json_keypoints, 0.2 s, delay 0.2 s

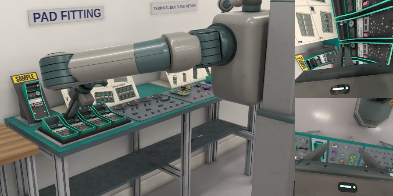R 438 -414 214, 0 0 -100, 0 100 0, 128. L 667 351 57, 64 -2 -76, -76 2 -64, 8. Base. Camera -617 1140 572, 69 -66 -30, -70 -72 -1
{"right": {"points": [437.9, -413.8, 334.4, 437.6, -487.6, 214.3, 437.6, -339.6, 214.5]}, "left": {"points": [589.4, 352.7, 148.3, 656.2, 351.0, 47.7, 677.3, 350.5, 65.5]}, "base": [0.0, 0.0, 0.000]}

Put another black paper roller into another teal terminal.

{"right": {"points": [437.5, -413.8, 334.5, 437.4, -487.7, 214.4, 437.4, -339.7, 214.5]}, "left": {"points": [589.2, 352.1, 139.9, 657.0, 350.3, 40.1, 676.1, 349.8, 56.2]}, "base": [0.1, 0.0, 0.000]}
